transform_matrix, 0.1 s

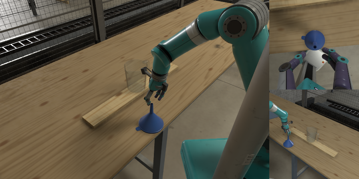R 349 276 157, 12 11 -99, 66 -75 0, 39, tips 0 -27 122, 10 26 123, -10 26 123. Camera -286 363 709, 79 -1 -61, -4 -100 -2
matrix: 0.744 0.657 0.122 0.349 0.647 -0.754 0.109 0.276 0.164 -0.002 -0.986 0.157; gripper: 0.039; thumb: 0.000 -0.027 0.122; index: 0.010 0.026 0.123; middle: -0.010 0.026 0.123

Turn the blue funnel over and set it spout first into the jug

matrix: 0.745 0.656 0.120 0.350 0.648 -0.755 0.106 0.277 0.160 -0.001 -0.987 0.149; gripper: 0.032; thumb: 0.000 -0.023 0.123; index: 0.010 0.021 0.123; middle: -0.010 0.022 0.124
